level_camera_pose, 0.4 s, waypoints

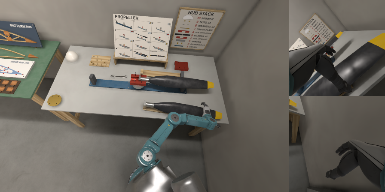R 705 867 -324, 0 100 0, 85 0 53, 74, tips 15 3 125, 21 91 126, 4 91 125. L 545 1073 432, 4 96 29, -16 29 -94, 96, tips 15 20 118, 21 -114 119, 4 -114 121. Base. Camera 1199, 4 88 47, 100 -4 0
R676717169500600500585500553074t500500500i500500500m500500500 L636768358504596529484529406096t500500500i500500500m500500500 B500500500

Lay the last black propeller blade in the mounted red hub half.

Rt500499500 L637770363504595530486531406096i500501501m500501501
